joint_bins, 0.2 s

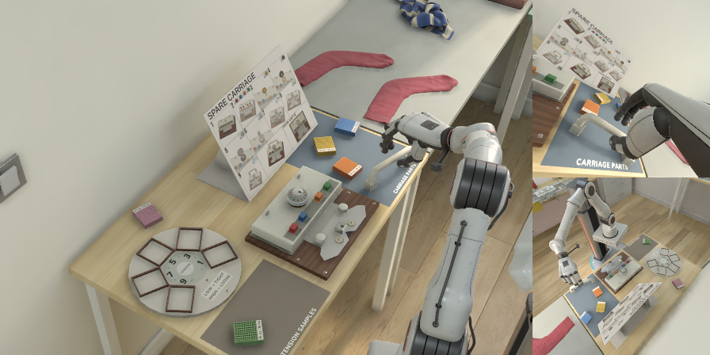R joints 98 19 103 60 58 -125, 172 -638 86, 30 -24 -92, 72 -58 39, 34, tips 21 39 177, 34 94 178, 9 94 178, -14 57 94, -30 55 85. Torso joints 331. Base. Camera 277 847 1391, 12 -71 -70, -98 -19 1

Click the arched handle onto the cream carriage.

128 130 130 131 127 124 65 128 128 128 128 128 128 128 128 128 128 128 128 128 128 128 128 128 128 128
